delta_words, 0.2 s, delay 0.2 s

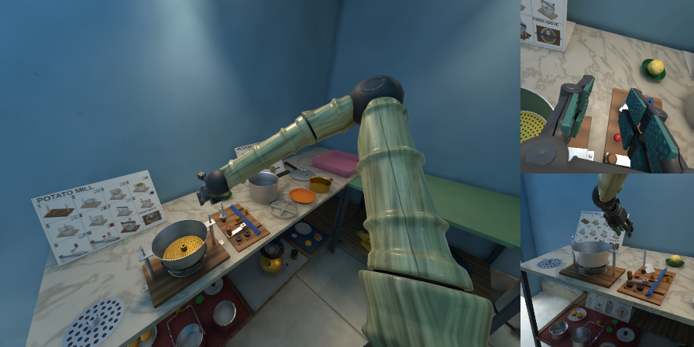R -234 435 638, -43 67 61, 82 0 57, 44. Camera 672, 0 44 90, 100 0 0

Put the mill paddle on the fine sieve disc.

R right 36 down 73 away 84 tipaway 6 cw 6 tipleft 2
